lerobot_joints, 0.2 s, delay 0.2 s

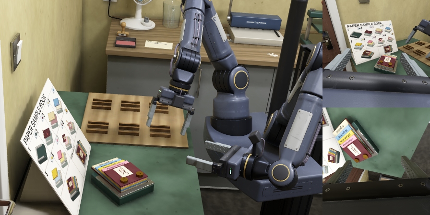R joints -14 27 34 112 -47 46 172, 395 36 188, 30 21 -93, -95 16 -27, 110. L joints 52 11 -1 116 72 84 33, 405 327 270, 69 -72 -7, -72 -68 -9, 110. Torso joints 535. Base. Camera 920 1366 966, -32 -84 -44, -95 31 9
{"right_j1.pos": -13.7, "right_j2.pos": 27.3, "right_j3.pos": 34.1, "right_j4.pos": 112.3, "right_j5.pos": -47.2, "right_j6.pos": 46.3, "right_j7.pos": 172.2, "right_grip.pos": 100, "left_j1.pos": 52.3, "left_j2.pos": 10.8, "left_j3.pos": -0.5, "left_j4.pos": 115.8, "left_j5.pos": 71.8, "left_j6.pos": 84.1, "left_j7.pos": 33.3, "left_grip.pos": 100, "t1.pos": 534.6, "forward.pos": 0.0, "left.pos": 0.0, "turn_left.pos": 0.0}

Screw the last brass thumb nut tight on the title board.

{"done": true}
